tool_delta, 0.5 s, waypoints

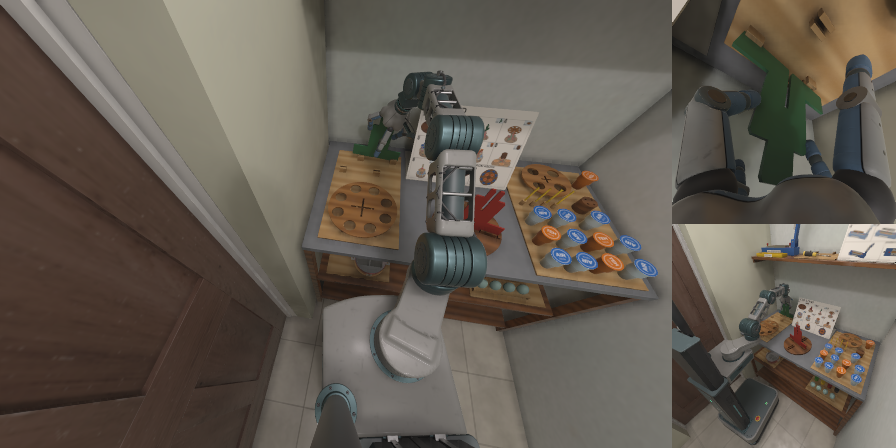R 192 566 820, -21 88 42, -94 -31 17, 87, tips 0 -53 157, 106 0 153, 0 53 158, -105 0 153. Base. Camera 733, 0 84 54, 100 0 0

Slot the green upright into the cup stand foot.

R523495440507495514485t500516497i503500498m500476495r500500500 B500500500
